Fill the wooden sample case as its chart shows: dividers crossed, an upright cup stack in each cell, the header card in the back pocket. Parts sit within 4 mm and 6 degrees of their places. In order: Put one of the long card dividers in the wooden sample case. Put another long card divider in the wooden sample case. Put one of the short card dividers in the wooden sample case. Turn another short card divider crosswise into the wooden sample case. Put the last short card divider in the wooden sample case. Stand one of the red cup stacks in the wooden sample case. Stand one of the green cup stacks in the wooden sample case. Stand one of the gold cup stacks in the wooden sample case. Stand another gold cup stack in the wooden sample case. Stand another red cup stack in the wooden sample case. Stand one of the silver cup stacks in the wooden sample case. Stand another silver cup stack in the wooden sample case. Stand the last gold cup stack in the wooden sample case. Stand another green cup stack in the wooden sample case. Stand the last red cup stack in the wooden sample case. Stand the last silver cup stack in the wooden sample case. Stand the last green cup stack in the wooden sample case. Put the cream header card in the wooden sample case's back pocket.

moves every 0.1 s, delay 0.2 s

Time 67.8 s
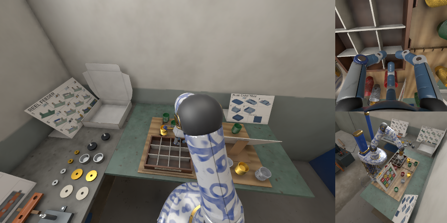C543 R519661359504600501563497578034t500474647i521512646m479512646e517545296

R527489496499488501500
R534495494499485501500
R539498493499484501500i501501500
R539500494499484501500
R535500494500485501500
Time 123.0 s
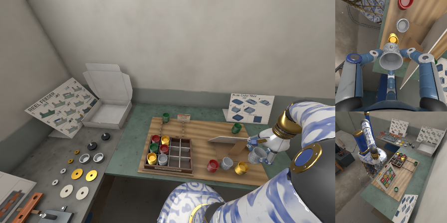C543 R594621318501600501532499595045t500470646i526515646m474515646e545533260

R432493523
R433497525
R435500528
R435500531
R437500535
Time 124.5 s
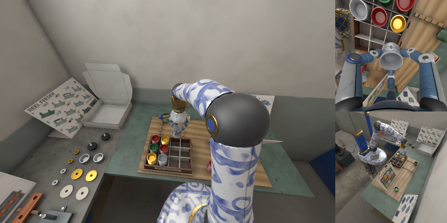C543 R511639361499600499532501595045t500470646i526515646m474515645e528539288

R500522500
R500510500
hold
R500501499i480487491m519488491
hold
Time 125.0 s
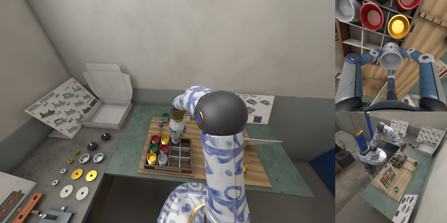C543 R510652361499600500532500595045t500470646i526515646m474515645e525543296

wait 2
R500501500
R500504500
R500509500
R500514500
R500519500
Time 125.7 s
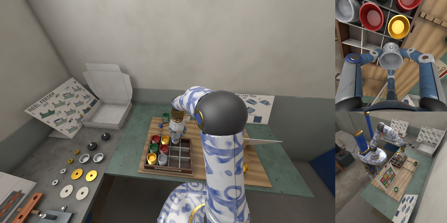C543 R510653361499600500532500595045t500469646i526515646m474515645e524543296

R500521499
R500519500
R500516500
R500511500
R500506500t500512496i485490494m515491494
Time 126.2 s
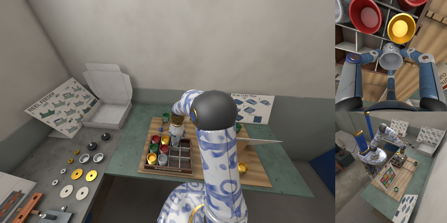C543 R510662361499600500532500595045t500469646i526515646m474515645e523546301

Rt500504499i495496499m505497499
R501501499t500499500i500501500m499500500
Rt500499500i501501500m499501500
R500501500t500499500i501501500m499501500
Rt500498500i502501500m498501500
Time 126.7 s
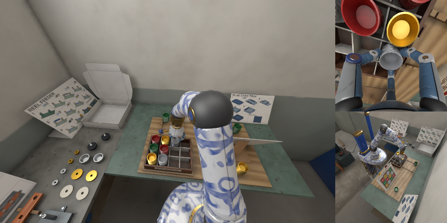C543 R510666361499600500532500595047t500468646i528515646m473516646e522547303

Rt500497500i502501500m497501500
hold
Rt500498500i502501500m498501500
R500499500i502501500
R500494500t500499500
R500487500i501501500
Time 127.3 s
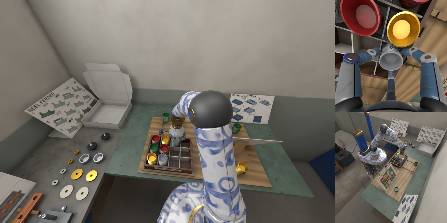C543 R510666361499600500532500595056t500464646i531518646m469518646e522547303

R502476498t500499500
R504469495t500497500i503502500m497502500
R511471488500500499500t500496500
R519480480
R530490471
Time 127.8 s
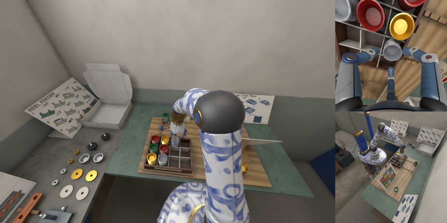C543 R511655360499600501532500595061t500461646i533519646m467519646e524544297

R539497464
R547499460
R553500459
R556500462
R558500466
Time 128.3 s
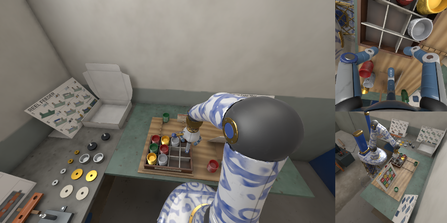C543 R533652341499600501531499595064t500459646i535520646m466520646e535535278

R561500469
R562500473
R564500478
R566500482
R567500486
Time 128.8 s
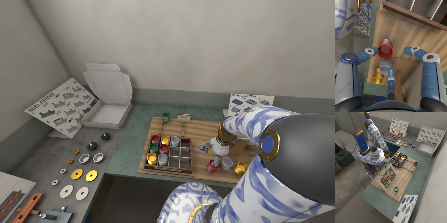C543 R561652327499600501531499595064t500459646i535520646m466520646e541534270

R566500489
R558500493
R548500496
R534501499
R522502500
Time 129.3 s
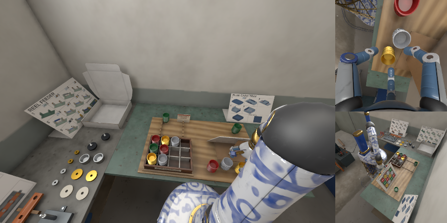C543 R593652320499600501531500595064t500459646i535520646m466520646e547536277

R511505500
R504507500
R500506500
hold
R500500500
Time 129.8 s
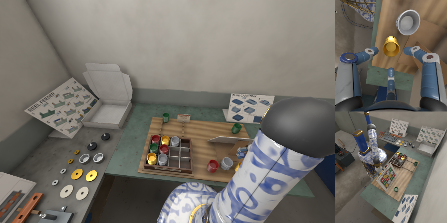C543 R601654320500600500532500595064t500459646i535520646m466520646e551538284

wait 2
R500503500
R499507500
R499514500
R499519499
R499522499
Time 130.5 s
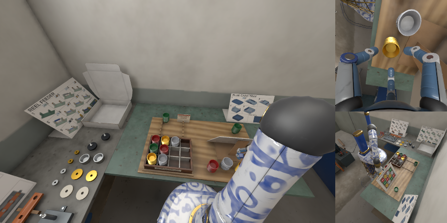C543 R601656320500600500531500595064t500459646i535520646m466520646e552538285

R499521500
R500515500
R500508500t500502500i498499500m502499500
R500504500t500508500i493496500m507496500
Rt500511500i490494500m509495500
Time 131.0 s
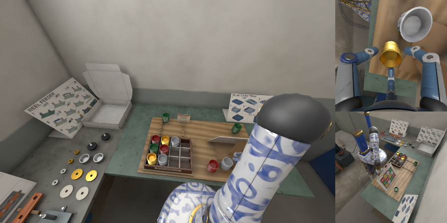C543 R601666320500600500532500595064t500459646i535520646m466520646e555542292

R500501500t500502500i497498500m503498500
Rt500507498i490494497m510494497
Rt500514496i483490493m517490494
Rt500517494i478488490m521488491
R500499500
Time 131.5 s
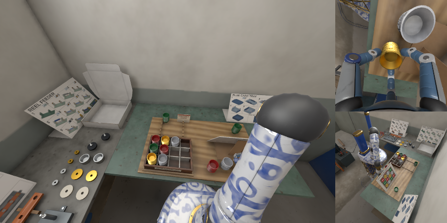C543 R601667320500600500532500595049t500467646i528516646m472516646e556542292

R500494500
R499488500
R497477500
R493466502
R484452504
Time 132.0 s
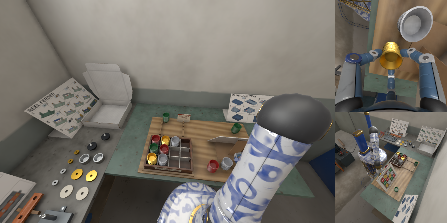C543 R601664320500600500531500595045t500469646i526515646m474515645e555541290

R473442507
R460434510
R450433514499500501500
R443441516
R438451517
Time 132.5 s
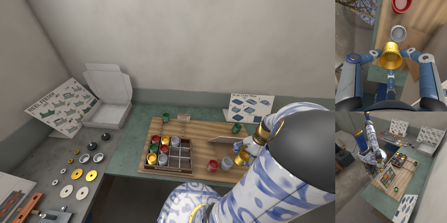C543 R590639323501600501532499595045t500469646i526515646m474515645e544534269

R435464518i481488492
R434476518
R434488519
R434496519
R434506518
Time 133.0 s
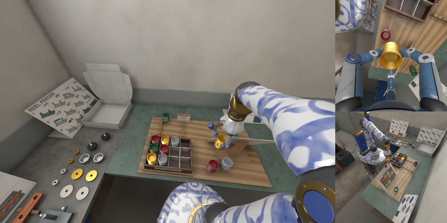C543 R554615333501600501532499595045t500469646i526515646m474515645e541533255

R435516518
R439529517
R444541516
R455552513
R466558509
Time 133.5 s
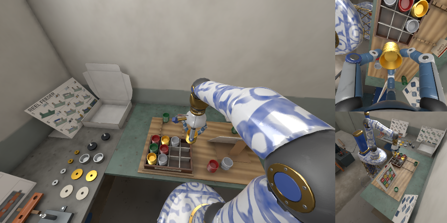C543 R525621341501600500532500595045t500469646i527515646m474515645e537533264

R479554505
R488544503
R495530501
R499519500
R500509499
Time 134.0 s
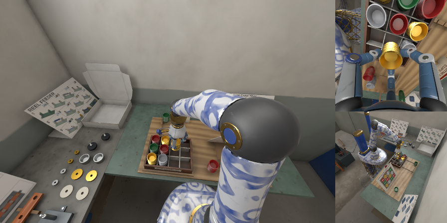C543 R509647345500600500532500595045t500469646i527515646m474515645e531537282

R500503500
hold
hold
hold
R500502500
R500505500
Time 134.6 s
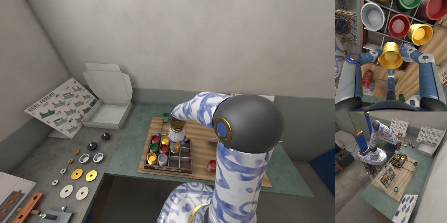C543 R509652345499600500532500595045t500469646i527515646m474515645e530538285

R500509501
R500513501e493504507
R500518500e492505510
R499521500
R500519501i480489492
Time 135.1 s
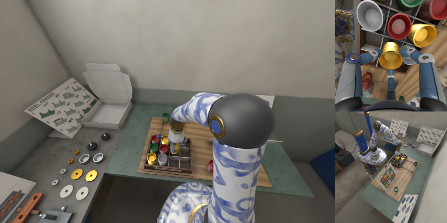C543 R508657345499600500532500595045t500469646i527515646m474515645e529539288

R500516500
R500510500
R500506500t500512496i485492494m515492494
Rt500504499i495497499m505497499
R500501499t500499500i501500500m499500500
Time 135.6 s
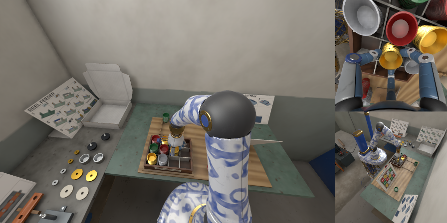C543 R508665346499600500532500595045t500469646i526515646m474515645e526541293

Rt500499500i501500500m499500500
R500501500t500498500i501501500m499501500
Rt500498500i501501500m498501500
Rt500497500i502501500m498501500
hold
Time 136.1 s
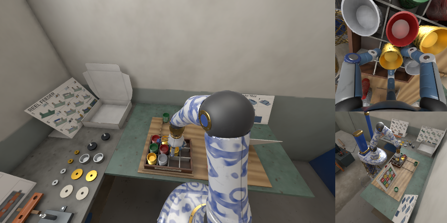C543 R508666346499600500532500595050t500466646i529517646m472516646e526542294

Rt500499500i502501500m498501500
R500499500t500499500i502501500m497501500
R500493500m498501500
R501486500
R503475501
R506469505t500496500i503502500m497502500
R514473513
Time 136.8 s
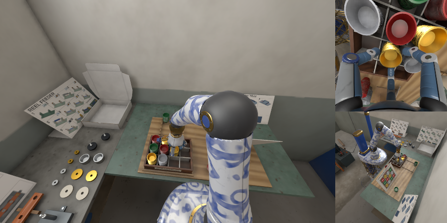C543 R508663346499600500532500595057t500463646i532518646m468518646e527541292

R524483521
R537492530
R547498535
R555500538
R560500538
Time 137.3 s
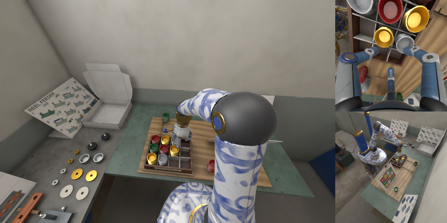C543 R518652354499600500531500595064t500459646i535520646m466520646e531539290

R563500536
R563500534
R564500531
R565500528
R566500524
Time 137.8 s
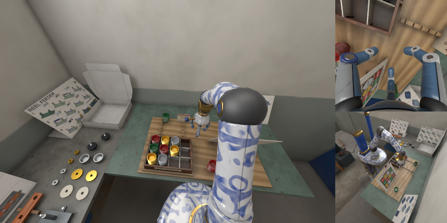C543 R549652373498600500532501595064t500459646i535520646m466520646e540546304

R567500522
R568500519501500499500
R569500517
R570500514
R568500510
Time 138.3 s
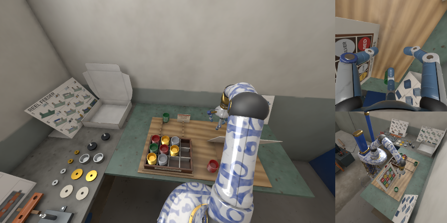C543 R584652385499600500532501595064t500459646i535520646m466520646e556558316

R561500507
R550500505500500498500
R536500503
R523501501
R511505501
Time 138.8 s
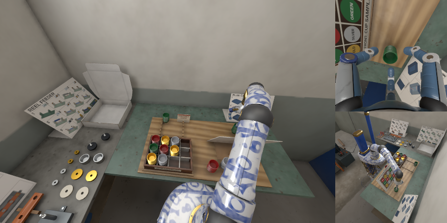C543 R617652390499600500532501595064t500459646i535520646m466520646e573576323

R504508501
R500506501
hold
hold
hold
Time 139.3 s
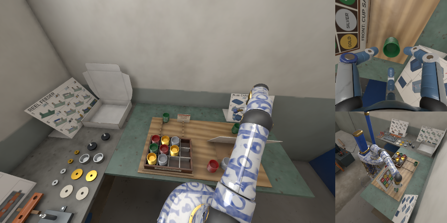C543 R623654391500600500532500595064t500459646i535520646m466520646e577582324

hold
R500503500
R500508500
R500515500
R500519500
R500522500
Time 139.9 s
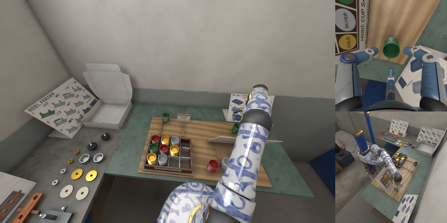C543 R623656391500600500532500595064t500459646i535520646m466520646e577582324

R500521500501500500500
R500516500
R500509500t500502500i498499500m502499500
R500504500t500507500i493496500m507496500
R500502500t500511500i490494500m509495500
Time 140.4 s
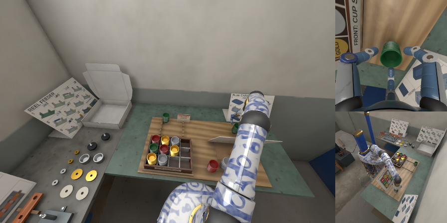C543 R623666391500600500532500595064t500459646i535520646m466520646e578585326

Rt500501500i498499500m502499500
Rt500506499i491495498m509495498
Rt500512496i484490493m516491494
Rt500517494i479488490m521488491
R500499500
